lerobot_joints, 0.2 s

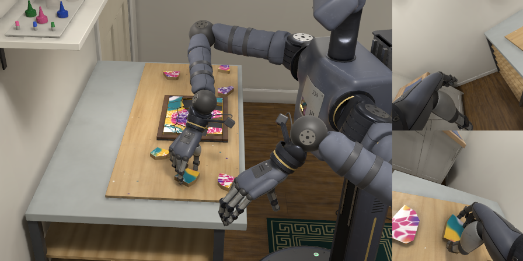R joints 92 38 -108 120 52 -48 54, 477 -37 869, 0 0 -100, 72 69 0, 40, tips 15 9 125, 15 84 126, 6 44 74, -10 40 66, -21 39 59. L joints 110 94 -82 128 85 -82 34, 422 384 1079, 0 0 -100, -100 0 0, 96, tips 15 12 123, 21 -106 124, 4 -106 125, -13 -107 122, -28 -104 102. Torso joints 647. Base. Camera 726 1244 1867, -17 -82 -54, -98 20 1
{"right_j1.pos": 92.5, "right_j2.pos": 38.0, "right_j3.pos": -108.5, "right_j4.pos": 120.0, "right_j5.pos": 51.8, "right_j6.pos": -48.0, "right_j7.pos": 54.3, "right_grip.pos": 41, "right_thumb_x.pos": 15.4, "right_thumb_y.pos": 9.3, "right_thumb_z.pos": 124.6, "right_index_x.pos": 15.1, "right_index_y.pos": 84.4, "right_index_z.pos": 125.7, "right_middle_x.pos": 6.2, "right_middle_y.pos": 43.6, "right_middle_z.pos": 73.6, "right_ring_x.pos": -9.7, "right_ring_y.pos": 40.1, "right_ring_z.pos": 65.6, "right_little_x.pos": -21.3, "right_little_y.pos": 38.7, "right_little_z.pos": 59.4, "left_j1.pos": 110.1, "left_j2.pos": 93.9, "left_j3.pos": -81.5, "left_j4.pos": 127.8, "left_j5.pos": 85.4, "left_j6.pos": -82.2, "left_j7.pos": 34.2, "left_grip.pos": 100, "left_thumb_x.pos": 15.0, "left_thumb_y.pos": 12.0, "left_thumb_z.pos": 123.1, "left_index_x.pos": 21.1, "left_index_y.pos": -105.7, "left_index_z.pos": 124.2, "left_middle_x.pos": 4.0, "left_middle_y.pos": -106.2, "left_middle_z.pos": 125.3, "left_ring_x.pos": -12.5, "left_ring_y.pos": -106.9, "left_ring_z.pos": 121.5, "left_little_x.pos": -28.1, "left_little_y.pos": -104.4, "left_little_z.pos": 102.2, "t1.pos": 646.7, "forward.pos": 0.0, "left.pos": 0.0, "turn_left.pos": 0.0}

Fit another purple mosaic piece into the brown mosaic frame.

{"right_j1.pos": 92.6, "right_j2.pos": 38.2, "right_j3.pos": -108.5, "right_j4.pos": 120.2, "right_j5.pos": 51.8, "right_j6.pos": -48.1, "right_j7.pos": 54.3, "right_grip.pos": 36, "right_thumb_x.pos": 15.4, "right_thumb_y.pos": 12.4, "right_thumb_z.pos": 124.5, "right_index_x.pos": 15.1, "right_index_y.pos": 80.7, "right_index_z.pos": 125.7, "right_middle_x.pos": 6.2, "right_middle_y.pos": 43.7, "right_middle_z.pos": 73.8, "right_ring_x.pos": -10.5, "right_ring_y.pos": 40.1, "right_ring_z.pos": 66.0, "right_little_x.pos": -20.8, "right_little_y.pos": 38.7, "right_little_z.pos": 59.3, "left_j1.pos": 110.1, "left_j2.pos": 93.9, "left_j3.pos": -81.5, "left_j4.pos": 127.8, "left_j5.pos": 85.4, "left_j6.pos": -82.2, "left_j7.pos": 34.2, "left_grip.pos": 100, "left_thumb_x.pos": 15.0, "left_thumb_y.pos": 12.0, "left_thumb_z.pos": 123.1, "left_index_x.pos": 21.1, "left_index_y.pos": -105.6, "left_index_z.pos": 124.2, "left_middle_x.pos": 4.0, "left_middle_y.pos": -106.2, "left_middle_z.pos": 125.3, "left_ring_x.pos": -12.6, "left_ring_y.pos": -106.9, "left_ring_z.pos": 121.5, "left_little_x.pos": -28.2, "left_little_y.pos": -104.4, "left_little_z.pos": 102.2, "t1.pos": 646.8, "forward.pos": 0.1, "left.pos": 0.1, "turn_left.pos": 0.0}
